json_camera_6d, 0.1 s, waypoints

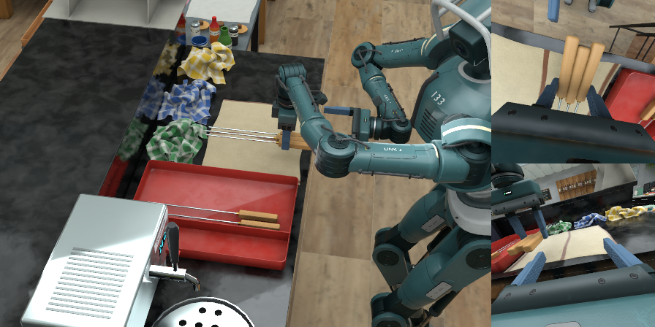R 231 -116 2082, -99 -11 10, 15 -66 73, 110. L 113 -69 1999, -2 74 67, -16 66 -74, 52. Base. Camera 1359, 1 -74 -67
{"right": {"position": [0.231, -0.116, 2.082], "rotation": [0.017, -0.741, -0.671, 0.150, -0.662, 0.734], "gripper": 0.110}, "left": {"position": [0.113, -0.069, 1.999], "rotation": [0.987, 0.121, -0.102, -0.157, 0.657, -0.737], "gripper": 0.052}, "base": [0.000, 0.000, 0.000]}

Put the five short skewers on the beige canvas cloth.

{"right": {"position": [0.231, -0.116, 2.081], "rotation": [0.017, -0.741, -0.671, 0.149, -0.662, 0.734], "gripper": 0.110}, "left": {"position": [0.121, -0.085, 2.039], "rotation": [0.989, 0.109, -0.101, -0.148, 0.663, -0.733], "gripper": 0.013}, "base": [0.000, 0.000, 0.000]}
